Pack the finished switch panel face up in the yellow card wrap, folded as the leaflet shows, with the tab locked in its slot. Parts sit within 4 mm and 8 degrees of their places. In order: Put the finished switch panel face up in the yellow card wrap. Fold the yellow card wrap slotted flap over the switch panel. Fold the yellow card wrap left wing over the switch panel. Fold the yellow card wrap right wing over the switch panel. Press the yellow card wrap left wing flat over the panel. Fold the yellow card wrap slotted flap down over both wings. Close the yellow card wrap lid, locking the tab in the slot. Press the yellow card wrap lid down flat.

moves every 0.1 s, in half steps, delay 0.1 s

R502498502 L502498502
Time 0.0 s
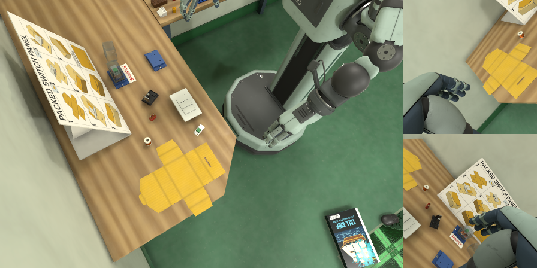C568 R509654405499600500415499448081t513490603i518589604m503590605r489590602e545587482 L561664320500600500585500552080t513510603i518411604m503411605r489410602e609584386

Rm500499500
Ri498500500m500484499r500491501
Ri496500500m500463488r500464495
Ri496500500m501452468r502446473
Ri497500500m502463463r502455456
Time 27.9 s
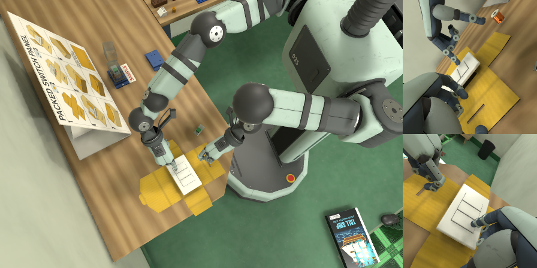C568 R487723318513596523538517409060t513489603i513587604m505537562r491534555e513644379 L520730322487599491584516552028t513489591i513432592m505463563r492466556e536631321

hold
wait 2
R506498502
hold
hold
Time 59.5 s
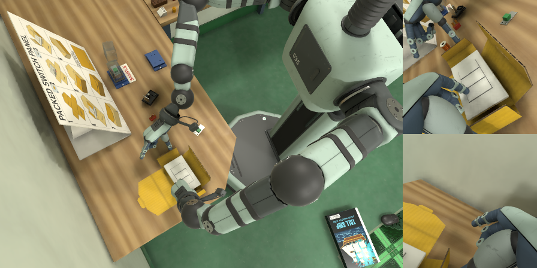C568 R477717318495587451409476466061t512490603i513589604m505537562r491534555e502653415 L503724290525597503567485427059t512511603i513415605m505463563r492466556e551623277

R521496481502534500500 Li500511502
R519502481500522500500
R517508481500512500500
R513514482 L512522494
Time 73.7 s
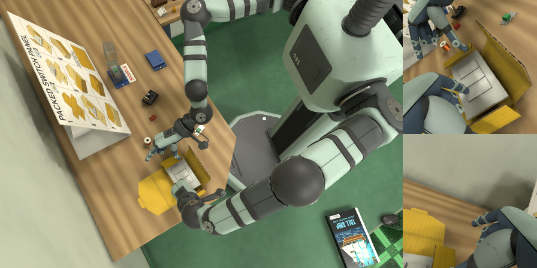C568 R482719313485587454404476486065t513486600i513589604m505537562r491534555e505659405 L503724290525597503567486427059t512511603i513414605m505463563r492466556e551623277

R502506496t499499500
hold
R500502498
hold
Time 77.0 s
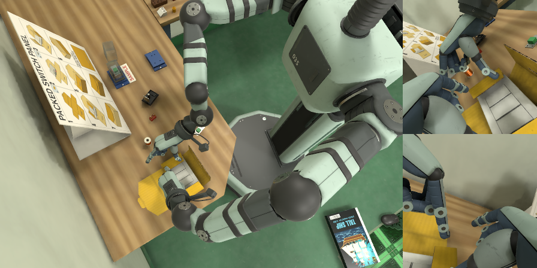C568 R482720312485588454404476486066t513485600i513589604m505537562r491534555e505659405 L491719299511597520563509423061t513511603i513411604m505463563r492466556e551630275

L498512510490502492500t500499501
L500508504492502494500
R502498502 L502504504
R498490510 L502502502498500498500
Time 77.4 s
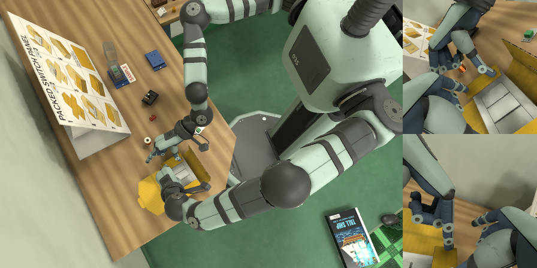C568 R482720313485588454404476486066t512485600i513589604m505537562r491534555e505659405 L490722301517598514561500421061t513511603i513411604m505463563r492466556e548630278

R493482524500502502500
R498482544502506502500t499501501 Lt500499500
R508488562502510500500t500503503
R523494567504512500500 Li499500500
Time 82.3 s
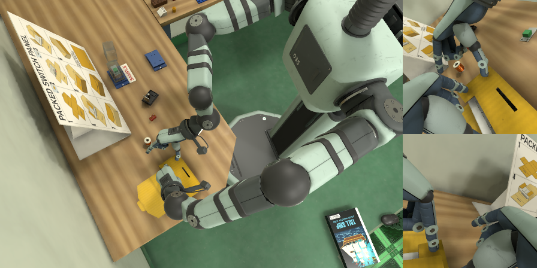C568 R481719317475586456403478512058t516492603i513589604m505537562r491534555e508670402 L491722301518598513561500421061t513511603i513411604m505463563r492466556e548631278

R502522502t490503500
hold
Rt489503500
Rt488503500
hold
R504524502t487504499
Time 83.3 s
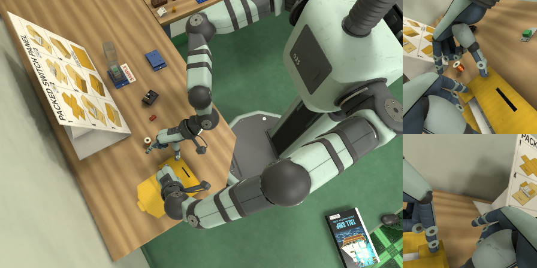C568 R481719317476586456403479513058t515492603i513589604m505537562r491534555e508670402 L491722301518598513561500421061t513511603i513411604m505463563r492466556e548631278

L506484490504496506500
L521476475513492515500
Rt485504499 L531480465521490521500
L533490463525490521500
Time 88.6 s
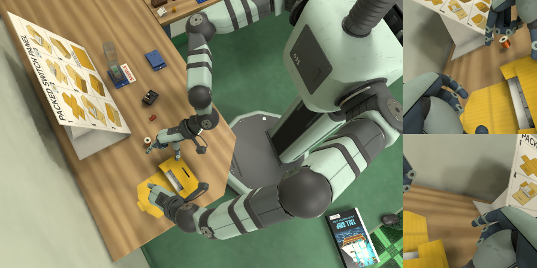C568 R481719317476586456403479512058t516492603i513589604m505537562r491534555e508669403 L483717287505598518592503460028t513487591i513430593m505463563r492466556e553624273

L460504488488460490500i501505500
L462506491490458490500i501505500
L464508493490458490500i501505500
L464508497490458492500t500499500
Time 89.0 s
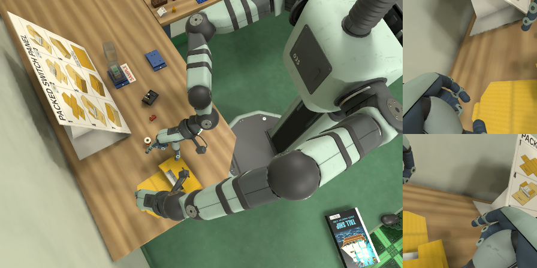C568 R481719317476586456403479512059t516492603i513589604m505537562r491534555e508669403 L474717284508599511599493490018t514482590i514439592m505463563r492466556e548623281

L466508497492458492500t500497500
Rt489503499 L468510497492458492500t500498500
L468514499492458494500t500495499i500506498m500500499r500500499
L470518501492458494500t500499500i499500500m500500499r499500500
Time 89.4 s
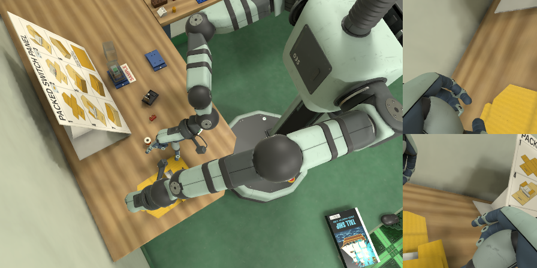C568 R481719317476586456403479512059t516492603i513589604m505537562r491534555e508670403 L466719283512599509595486527014t514480590i515444591m505463563r492466556e541629292

L476524503492460494500t500498500i500501500r499500500
L484534507494466496500t500500501i499497501m500500501r500500501
L494542512496474498500m500500501r501500500
Rt489503500 L502536510498482498500
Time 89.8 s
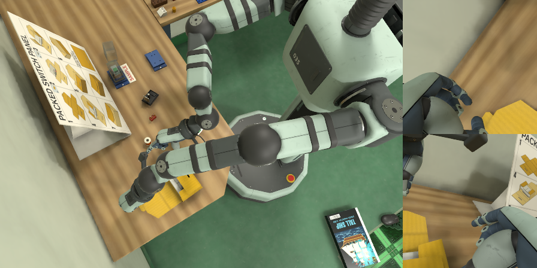C568 R481720317476586456403479512059t517492602i513589604m505537562r491534555e508670403 L461726285513599508584485553011t514478591i514444591m505463562r491466556e537640301

R504524502 L506526508500490500500i500499500
L504514504500496500500
hold
hold
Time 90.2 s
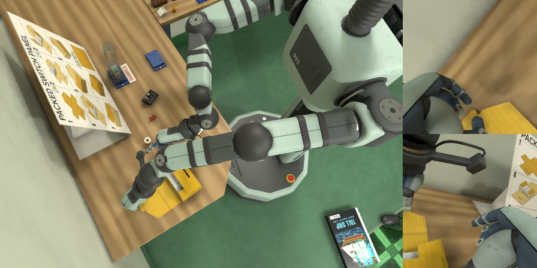C568 R481720317476586456403479512058t517492603i513589604m505537562r491534555e508670403 L462730287513599509580484558012t514478591i514443591m505463563r492466555e537643303

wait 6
Rt488503499
hold
hold
Rt488503500
hold
L502510498
L504524498500498500500
Rt487503500 L504530498
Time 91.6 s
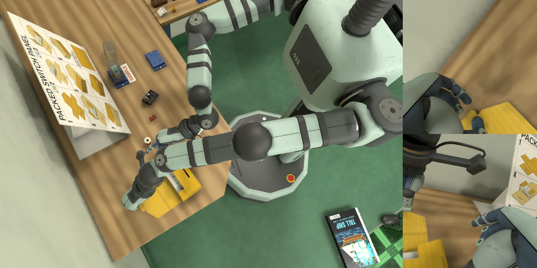C568 R481720317476586456403479512059t517492603i513589604m505537562r491534555e508670403 L462732286513599509580484558012t514478591i514443591m505463563r492466555e537645303

L502522500
L506512504
L514510509
L516510511
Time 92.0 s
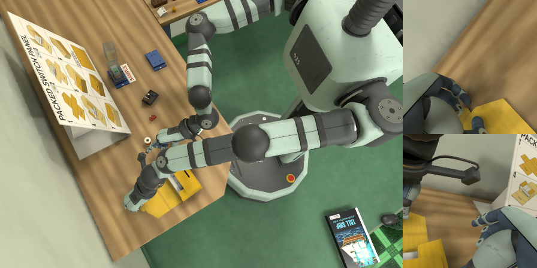C568 R481720317476586456403479513059t517492603i513589604m505537562r491534555e508669403 L462735286512599509579485559012t514478591i514443590m505463563r492466555e537647303

Rt487503499 L516510511i500500502
L514508511
hold
Rt487504500 L506510504
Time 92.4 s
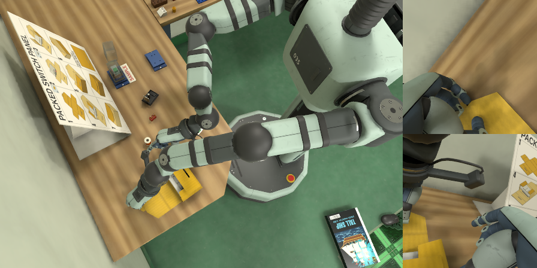C568 R481720317476586456403479513058t517492603i513589604m505537562r491534555e508670403 L465734288512599508579486559013t514478591i514442591m505463563r492466555e537643303

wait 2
Li499502501
hold
Li500502501
Rt487503499
L510512506
L510508506500500498500i500502501
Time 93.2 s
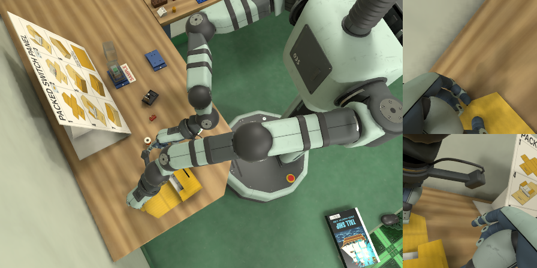C568 R481719317476586456403479513058t517492603i513589604m505537562r491534555e508670403 L465734288512599508579486559012t514478591i514443592m505463563r492466555e537643303

L510502506500500500500
R504524502 L510496506498500502500
L510488506496500504500i500505499
Rt488503500 L510482506496500506500
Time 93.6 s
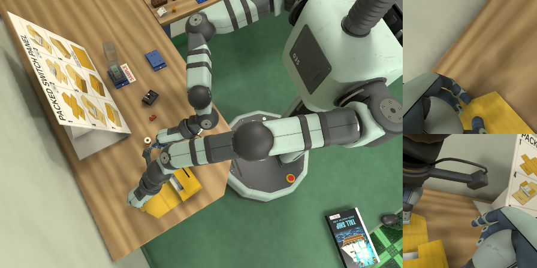C568 R481719317476586456403480512059t516492603i513589604m505537562r491534555e508670403 L465733289510599506580488560014t514478591i514439594m505463563r492466555e537639302

L512480508496500506500i501508497
L514482511496500506500i501509496
L514484513496502506500i502510496
Rt488505500 L516486513496502506500i502511495
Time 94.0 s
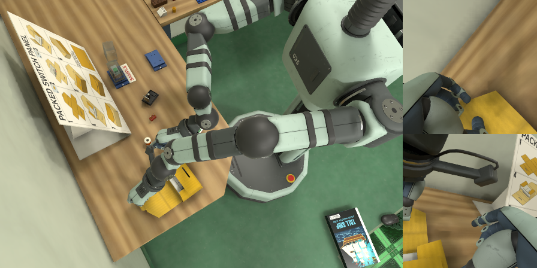C568 R481719317476586456403480512060t516491603i513589604m505537562r491534555e508670403 L466728289504600502580496560014t514478591i513438594m505463563r492466555e538632302

Rt488504499 L517488515496500506500i502512495e504482496
L515494515498500504500i502512494
L512502512i502512495
Rt489503500
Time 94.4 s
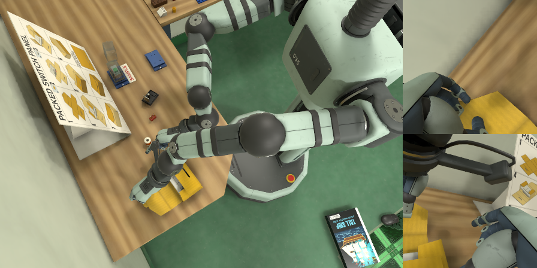C568 R481719317476586456403480512059t516492603i513589604m505537562r491534555e508670403 L468725290499600499580501560013t514478591i514441592m505463563r492466555e539629302

hold
Li501509498
hold
Rt489504500
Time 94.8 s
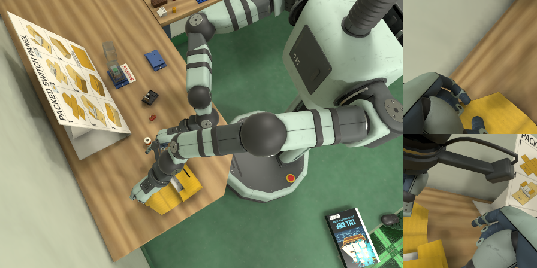C568 R481719317476586456403479512059t516491603i513589604m505537562r491534555e508670403 L468725290499600499580502560011t514478591i515444590m505463563r492466555e539629301

Li501508499
hold
L502508504502504494500t500504500i501504500
L494498492506508488500t500507500i499500500
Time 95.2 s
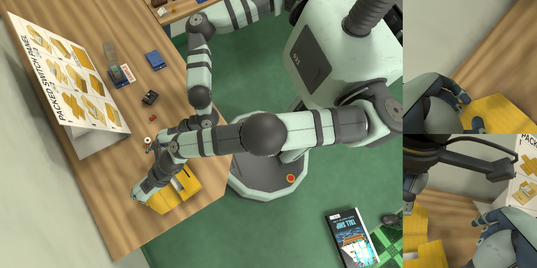C568 R481719317476586456403480512058t517492603i513589604m505537562r491534555e508670403 L468724290500600499580501560012t514478591i515444591m505463563r492466555e539629301

L487494475511518484500i499498500
L484500459515534483500i499496500
L486514449515548481500i499494501
L494528448513552480500i499494501
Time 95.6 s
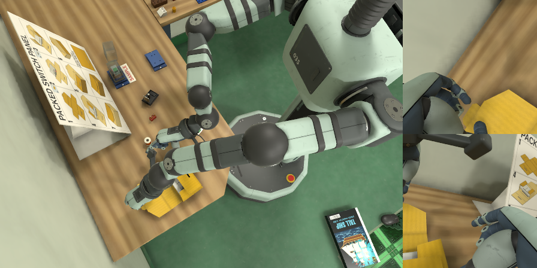C568 R481719317476586456403479512058t517492603i513589604m505537562r491534555e508670403 L466725283514599507591484538020t514485591i514441591m505463563r492466555e540633294

L502538458511544482500
L505542478506524488500
L506538498502506494500
L510522510
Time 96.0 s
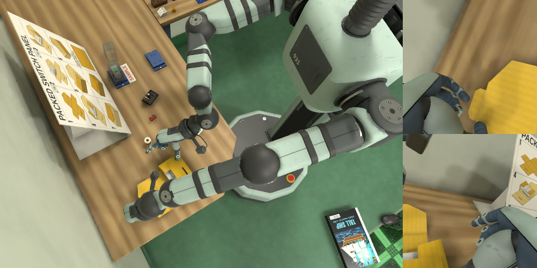C568 R481719317476586456403480512058t517492603i513589604m505537562r491534555e508670403 L467733278525596508595474518022t514485591i513437592m505463563r492466555e540647291

L514508513500498502500t499500500
L518506513500498504500
L516506509498500510500
L512508506495500520500
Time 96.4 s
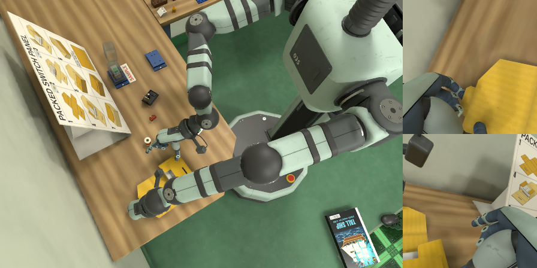C568 R481719317476586456403479512058t517492603i513589604m505537562r491534555e508670403 L469734280520598507596479519022t513485591i513437591m505463563r492466555e541641290

Rt488503499 L508510502495498528500
L504510502495498530500t501500500
L504510502495498526500
L504506502495498524500t501501501
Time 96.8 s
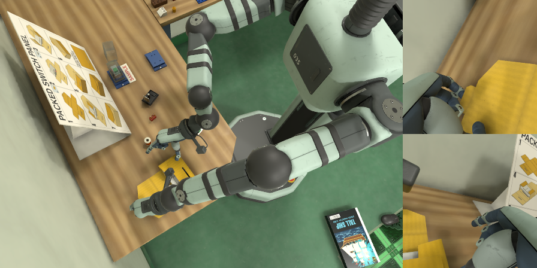C568 R481720317476586456403479512058t517492603i513589604m505537562r491534555e508670403 L469735280500600503598499520021t513484589i513436592m505463563r492466555e543637286

L504504504495498522500i500501499
L508504506497500522500
L510504508497500520500t502502502
Rt488503500 L514502511
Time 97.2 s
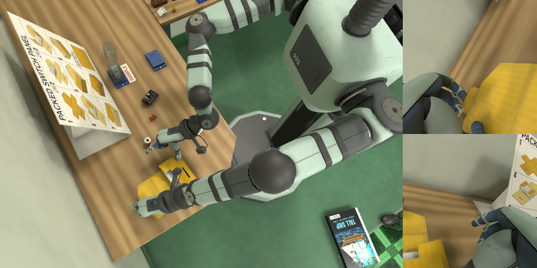C568 R481720317476586456403479512058t516492602i513589604m505537562r491534555e508670403 L470734281485599500597515520020t512482589i513435592m505463563r492466555e544635284

L514504513t503504503
L512506510500500498500i501503498
L510508508502500492500t503505502
L508508506504500490500
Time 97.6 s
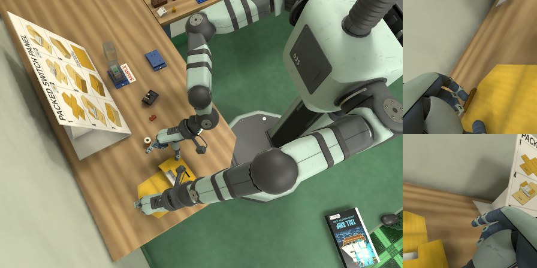C568 R481719317476586456403479512059t516492603i513589604m505537562r491534555e508670403 L472734282486599500597514520021t514483591i513435591m505463563r492466555e544634285

L506510506502500490500t502505501
Li500503500
L504508504t499500500
Lt499497499i500503500m500500498r500500498
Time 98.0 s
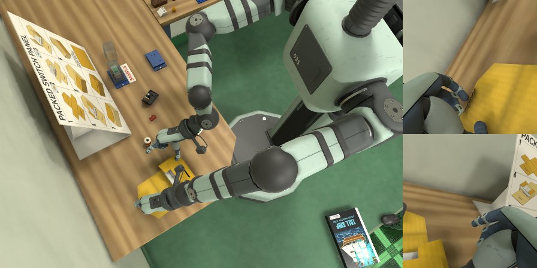C568 R481719317476586456403479512058t517492603i513589604m505537562r491534555e508670403 L472734282490599501597510520022t514484590i514437591m505463563r492466555e544633285

Lm500500497
Rt487503499 Lt500496499i501504499r500500497
Lt500496500i500504500m500500497
Lt500496500i500505500m500500497r500500498
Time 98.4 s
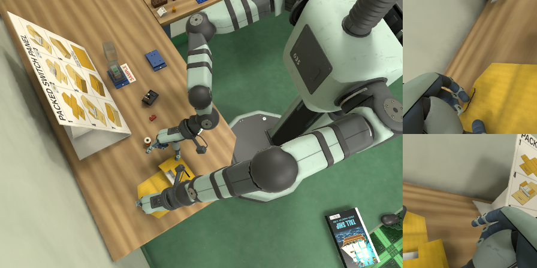C568 R481719317476586456403479512058t516492603i513589604m505537562r491534555e508670403 L473735283490600501597509520017t514481589i514440590m505463560r492466553e544634285

Lt500499500i500501500r500500498
Lt500501501i500499501m500500497r500500498
Lt500502501i500497501
Lt500503501m500500499r499499499
Li499497501m500500501r499499500
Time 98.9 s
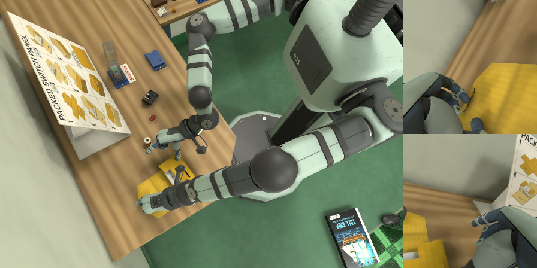C568 R481719317476586456403479512058t516492603i513589604m505537562r491534555e508670403 L473735283490600501597509520015t514480589i514441590m505463556r492466550e544634285

L498504498500500502500t500503501i499497501m500500502r500499501
L494504494500498508500t500504501i499496501m500500503r500500503
L488502490498498510500t500504501i499496501m500500505r500501504
L486504487t499503501i499496501m500500505r500501504
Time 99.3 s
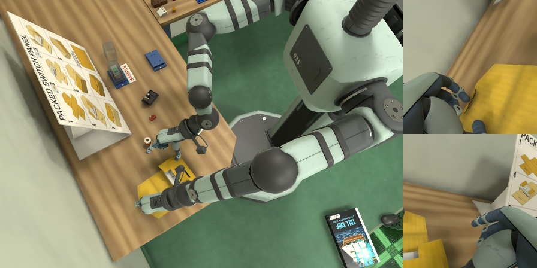C568 R481719317476586456403479513058t516492603i513589604m505537562r491534555e508670402 L471734282486599500597514521021t514484590i514437591m505463559r492466553e544634285

L486508487500500498500t499503501
L486510489502500488500i500499500
L488512490505500478500t499502501
L492510492505502472500
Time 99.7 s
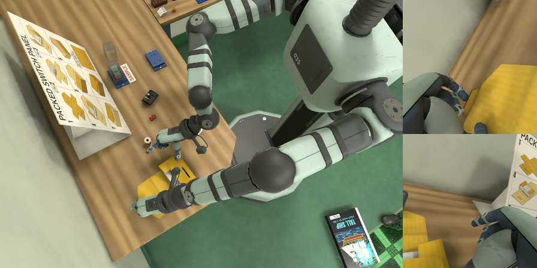C568 R481719317476586456403479513058t517493603i513589604m505537562r491534555e508670402 L469734280491600501598508520024t514486590i513435592m505463562r492466555e543636285

L494506494505502468500
L496502494507500468500t498500501
L498498498507500470500
L500498498505500474500i499498501
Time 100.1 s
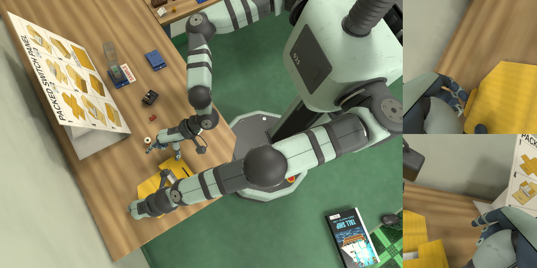C568 R481720317476586456403480512058t516492603i513589604m505537562r491534555e508670403 L468734279517598507597482519024t513487591i514437591m505463563r492466555e541641289

L504500502503500482500t500499499
L508502504i499498501
L512504506
L512504508
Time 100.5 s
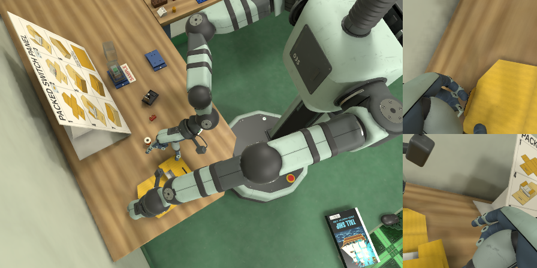C568 R481719317476586456403479512058t516492602i513589604m505537562r491534555e508670403 L469733280524597508595475519025t513486590i513435591m505463563r492466555e541642291

L512502508
L512496506
L512484506
L510462508500500502500
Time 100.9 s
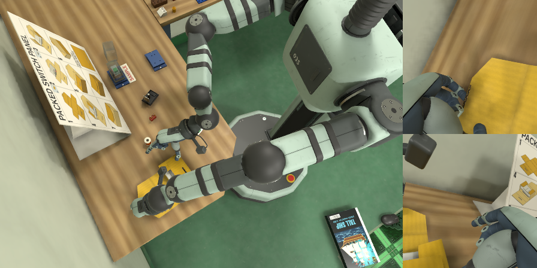C568 R481719317476586456403480512059t516492602i513589604m505537562r491534555e508670403 L472732282524597508595474519025t513486590i513434592m505463563r492466555e541637290

L515448515500500504500i500501500
L523440521500502504500
L529442523500504504500i500502499
L533448525500504504500
